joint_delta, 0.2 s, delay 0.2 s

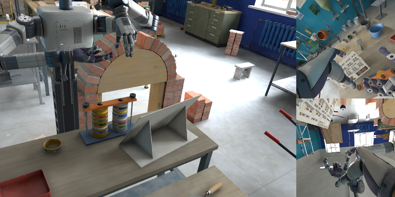R joints 68 45 -71 114 -22 9 -36, 550 23 479, 60 59 54, -34 80 -49, 96, tips 15 -12 123, 23 106 124, 6 106 125, -10 40 67, -21 39 60. L joints 102 29 -69 93 69 -98 58, 596 99 496, 0 0 -100, -100 0 0, 96, tips 15 12 123, 23 -106 124, 6 -106 125, -10 -40 66, -21 -39 60. Torso joints 838. Base. Camera 1555 -395 856, -72 50 -49, 52 85 10

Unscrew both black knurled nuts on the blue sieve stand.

R560478445496793212817500t500500500i499500500r500500500l500500500 Lt500500500i499500500m500500500r500500500l500500500 B500500500
